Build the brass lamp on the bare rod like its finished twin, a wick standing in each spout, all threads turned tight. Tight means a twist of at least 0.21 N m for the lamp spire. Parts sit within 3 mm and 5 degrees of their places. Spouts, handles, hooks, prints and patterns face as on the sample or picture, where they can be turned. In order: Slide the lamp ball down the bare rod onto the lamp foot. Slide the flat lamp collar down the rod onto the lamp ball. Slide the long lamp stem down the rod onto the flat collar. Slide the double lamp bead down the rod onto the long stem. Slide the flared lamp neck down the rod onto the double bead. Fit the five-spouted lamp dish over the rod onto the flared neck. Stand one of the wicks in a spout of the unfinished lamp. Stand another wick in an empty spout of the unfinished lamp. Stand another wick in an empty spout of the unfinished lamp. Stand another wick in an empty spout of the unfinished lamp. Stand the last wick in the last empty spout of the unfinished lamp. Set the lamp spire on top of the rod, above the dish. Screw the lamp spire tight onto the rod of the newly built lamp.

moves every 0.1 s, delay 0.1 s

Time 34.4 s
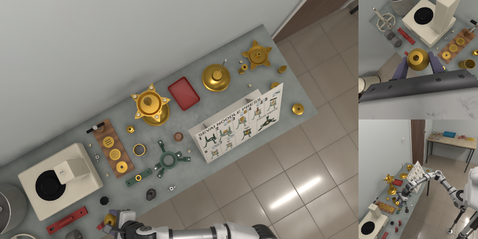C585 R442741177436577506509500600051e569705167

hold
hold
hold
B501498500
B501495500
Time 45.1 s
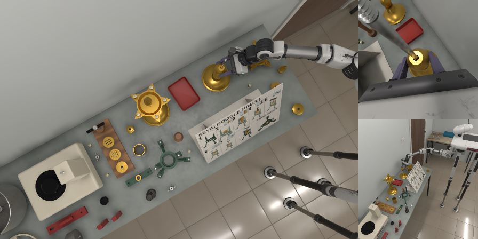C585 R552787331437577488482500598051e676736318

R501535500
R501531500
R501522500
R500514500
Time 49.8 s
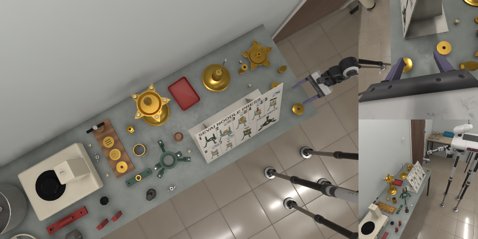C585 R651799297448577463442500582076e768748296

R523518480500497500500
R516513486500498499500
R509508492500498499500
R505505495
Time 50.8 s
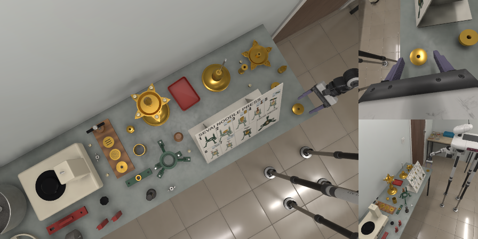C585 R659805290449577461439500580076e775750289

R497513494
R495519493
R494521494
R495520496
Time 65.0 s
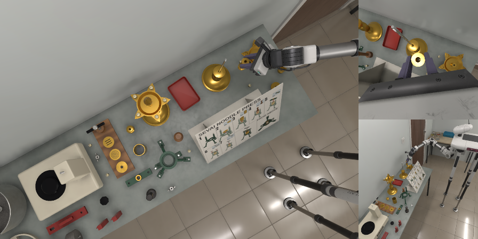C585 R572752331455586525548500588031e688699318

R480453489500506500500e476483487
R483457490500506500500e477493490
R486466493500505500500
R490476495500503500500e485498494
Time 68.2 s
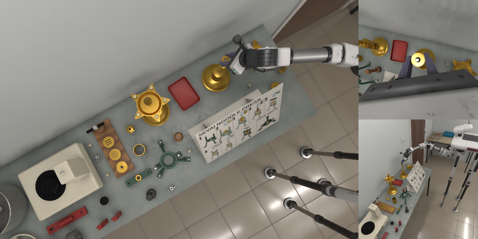C585 R552754333458586529557500582031e667709313

R500537501
R501533501
R501529501
R501522501
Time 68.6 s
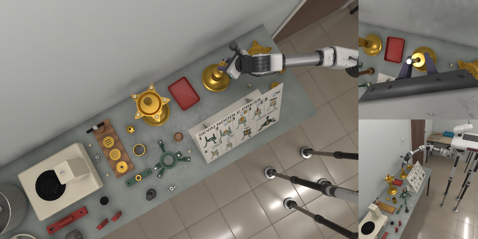C585 R552771333458586529556500583031e667717314

R500514501
R500508501
R500505501500501500500
hold
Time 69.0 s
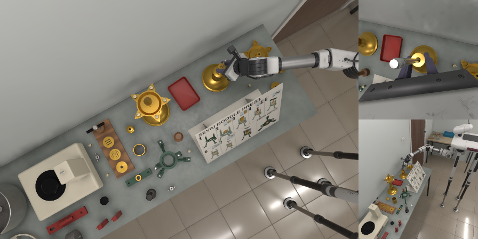C585 R552776333458586529556500583031e667719314

hold
R500501500500500500500
hold
hold
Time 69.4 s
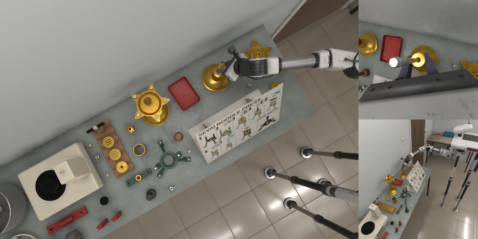C585 R552776333458586530557500582031e667719315

hold
R500500500
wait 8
R500500500500500500515
hold
hold
hold
hold
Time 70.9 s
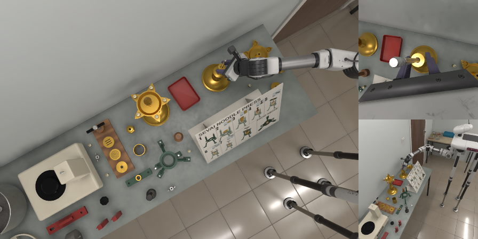C585 R552776333458586530557500582046e667719314

hold
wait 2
R505498497
R511496494
R516490490
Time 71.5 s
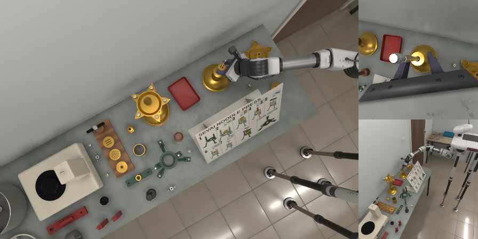C585 R554775332458586530557500582046e669718315

R519483487499501500512
R519472483499503500500
R518463481500505499500
R519457481500507499500
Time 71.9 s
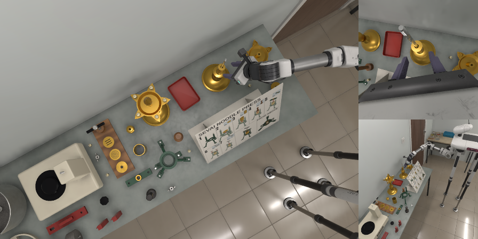C585 R561767326458586531559500580058e674714317

R524457482499508500500
R535466491499507500500
R546479500500507500500
R552493511500508500500
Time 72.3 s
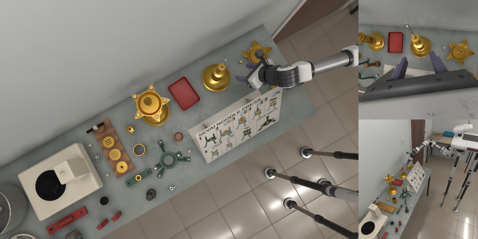C585 R576751321462585535569500573058e686700318

R551501518500509499500
R543504522499511499500
R533503523499513499500
R522502518499511500500
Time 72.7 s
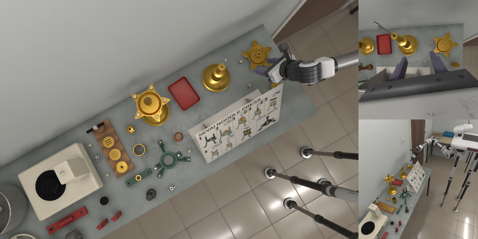C585 R593751327467586540577500563058e699699320

R512501513500508500500
R506500507500505500500
R503500504500503499500
R501500502
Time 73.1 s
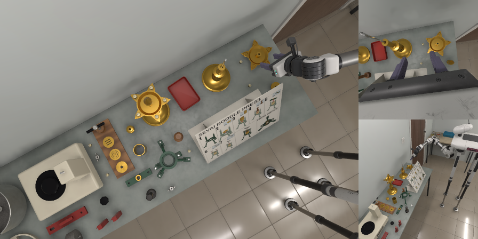C585 R598751332472586543584500554058e703698320

R500500501
hold
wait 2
B500502500
B499504500
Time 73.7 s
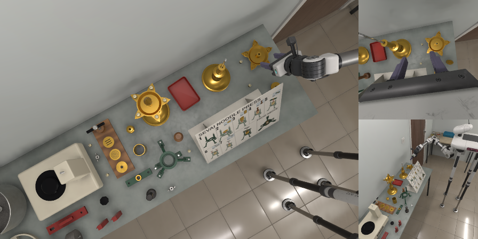C585 R598751332472586543584500554058e703698320

B499506500
B499508500
B499510500
B498511500
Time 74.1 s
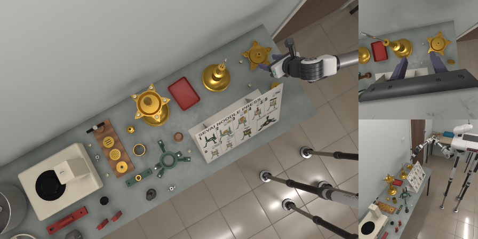C585 R595751330472586543584500554058e701698318

B498513500
B498515500
B498518500
B497520500
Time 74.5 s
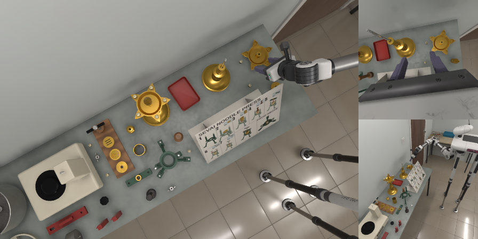C585 R590751326472586543584500554058e696698314

B497521500
B497523500
B497524500
B496526500
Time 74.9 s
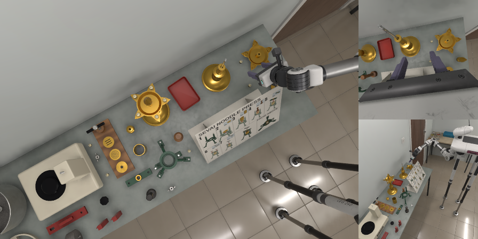C585 R583751321472586543584500554058e688698308

B496528500
B495530500
B495531500
B495533500
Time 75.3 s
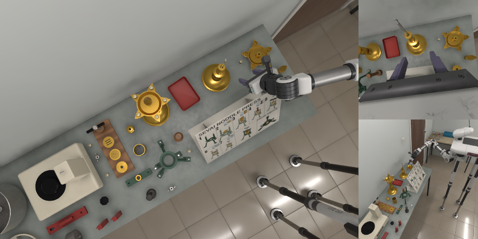C585 R573751313472586543584500554058e678698301

B496534500
B495536500
B495537500
B494538500
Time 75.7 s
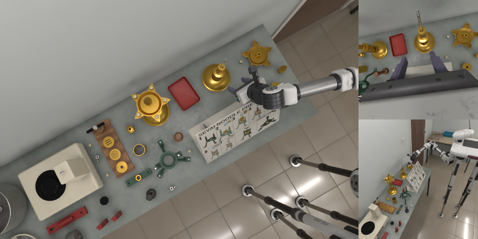C585 R562752306472586543584500554058e669698295

B494539500
B494541500
B495542500
B494543500
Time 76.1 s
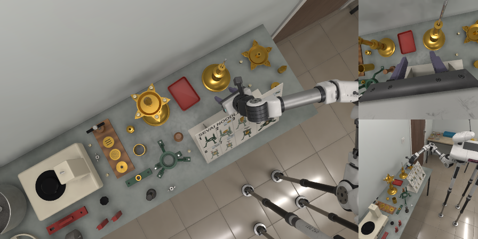C585 R547751294472586543584500554058e652698282

B494544500
B493545500
B494545500
B493546500
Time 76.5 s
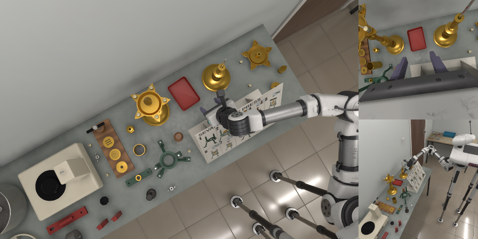C585 R532751283472586543584500554058e637698271

B493546500
B493547501
B494548501
B493548500
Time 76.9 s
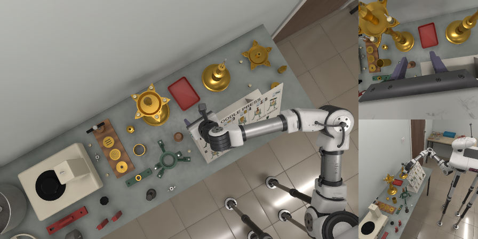C585 R516751271472586543584500554058e621698259

B493548500
B493549500
B493549500
B493549500
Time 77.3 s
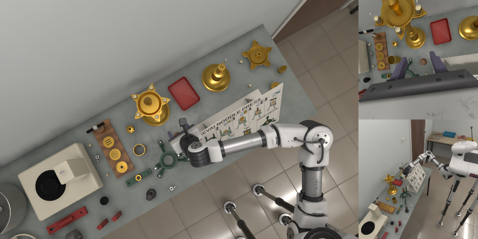C585 R499751259472586543584500554058e605698247

B493549500
B493549500
B493549500
B493548500
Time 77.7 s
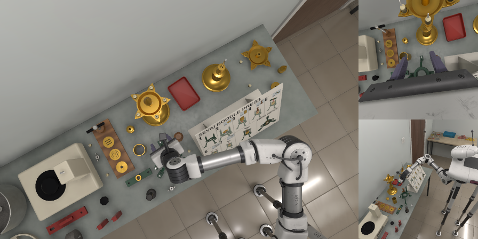C585 R485751248472586543584500554058e592698238

B493548500
B494547500
B494547500
B493547500
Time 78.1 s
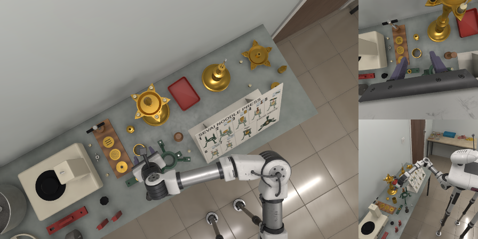C585 R467751235472586543584500554058e572698223

B493546500
B494545500
B494544500
B494544500
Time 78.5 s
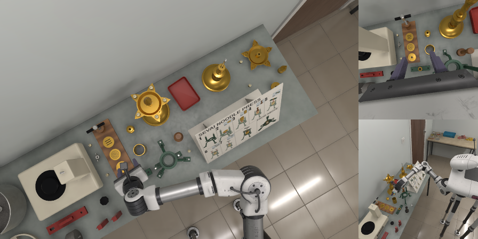C585 R451751223472586543584500554058e557698211

B494543500
B494542500
B494540500
B494539500
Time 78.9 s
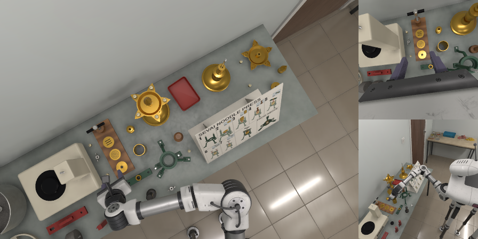C585 R437751213472586543584500554058e542698201

B494538500
B495537500
B495535500
B495534500
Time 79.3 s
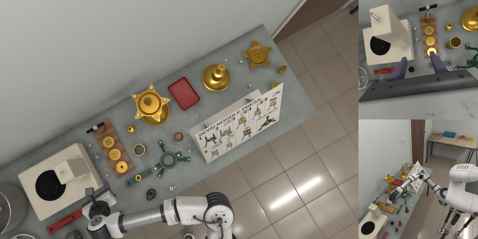C585 R425751203472586543584500554058e530698192

B495532500
B496531500
B496529500
B496528500
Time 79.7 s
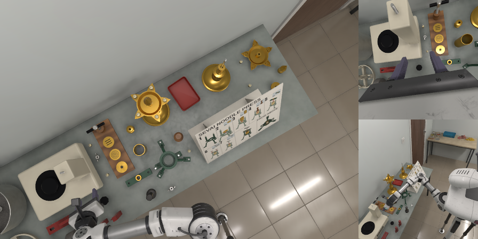C585 R414751196472586543584500554058e519698184

B496526500
B497524500
B497522500
B497521500
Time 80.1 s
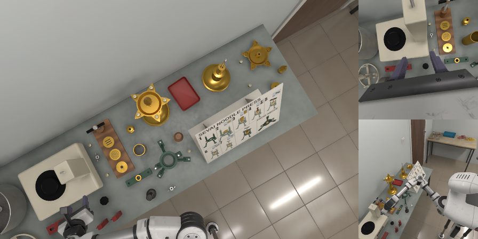C585 R406751190472586543584500554058e511698178

B497519500
B498517501
B498515501
B498513500
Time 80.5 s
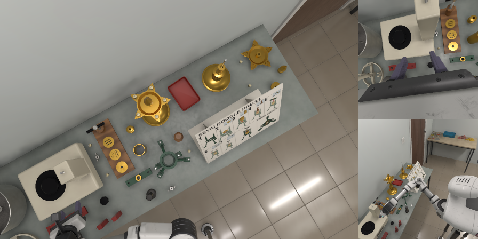C585 R400751185472586543584500555058e506698174

B498511499
B499510500
B499508500
B499505500
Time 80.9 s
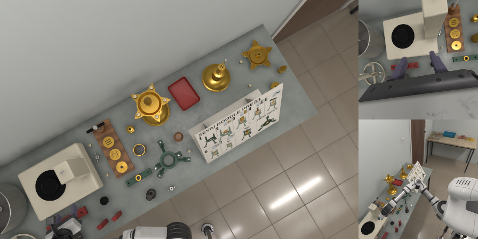C585 R396751183472586543584500554058e502698171

B499503500
hold
hold
hold
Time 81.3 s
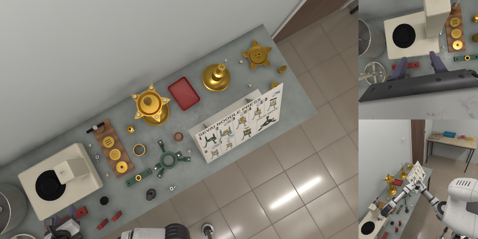C585 R396751182472586543584500554058e501698170

hold
R505503505500503500500
R510508511500506500500
R518514520499510499500
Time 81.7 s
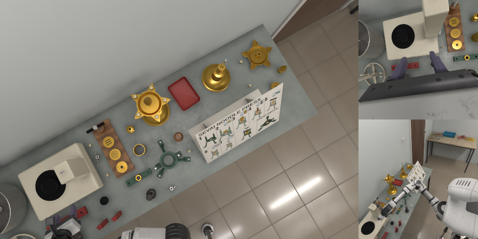C585 R398753184474586544586500551058e502698170

R524519527498513499500
R530523534498516499500
R533526537498518499500
R534527538498519499500
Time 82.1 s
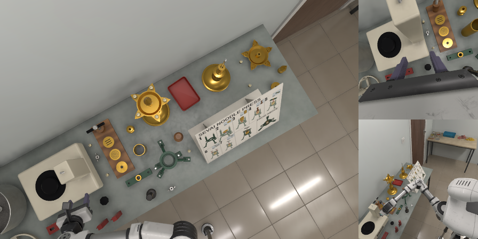C585 R410762197485587546595500531058e508702171

R533527539499520500500
R530526541499520500500
R527527542500519500500
R523528544500519499500
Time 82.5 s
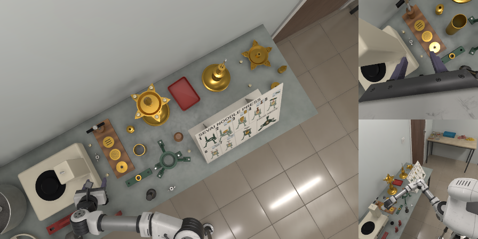C585 R423773213498588548600500504058e512708172

R519528546501519499500
R515528546502519500500
R514528547502519500500
R514528547502518499500
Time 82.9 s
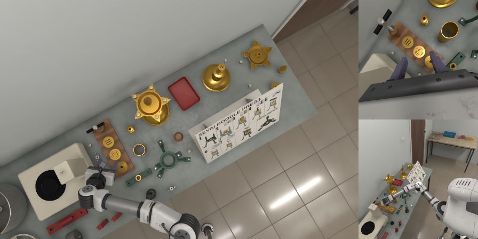C585 R431784232512587548597500476058e507716174

R514529546502517499500
R515531544501516499500
R516531543501515500500
R516529539501512500500
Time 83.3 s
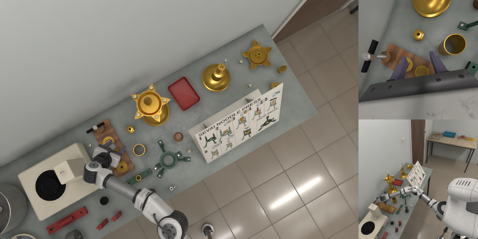C585 R438796251524586545589500454058e496726174

R515526533500510500500
R512519524500507500500
R508513516500504500500
R504507509501502500500
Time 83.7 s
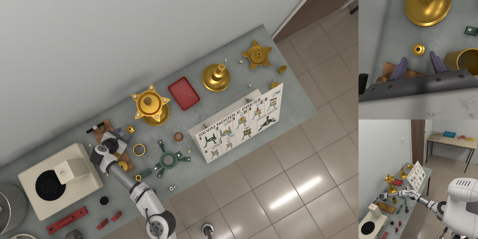C585 R443804261529586542583500444058e486734172

R502505505
R501502503500501500500
hold
hold
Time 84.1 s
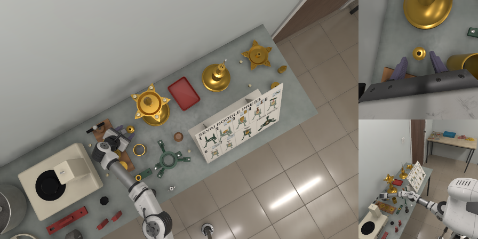C585 R444805263529586542582500443058e484736171

hold
hold
R501507502
R502514503
R504521504
